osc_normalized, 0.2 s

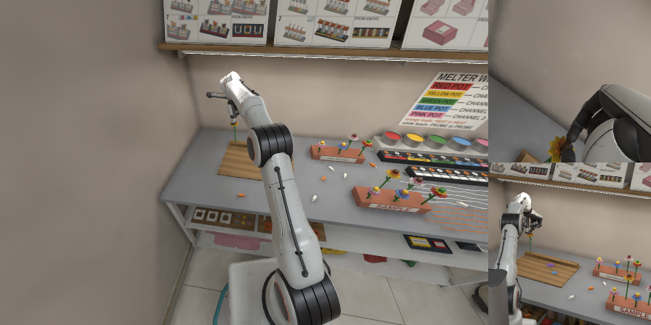R 878 104 178, 1 0 -100, 97 -24 1, 3, tips 24 47 154, 26 80 157, 9 64 89, -14 61 80, -31 59 72. Base. Camera 22 147 689, 70 -8 -71, -12 -99 0

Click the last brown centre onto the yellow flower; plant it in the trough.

[0.000, 0.000, 0.012, 0.000, 0.000, 0.000, 1.00, -0.001, 0.015, -0.011, 0.002, -0.019, -0.011, 0.000, 0.000, 0.000, -0.005, 0.008, -0.008, 0.000, 0.000, 0.000, 0.000, 0.000, 0.000]
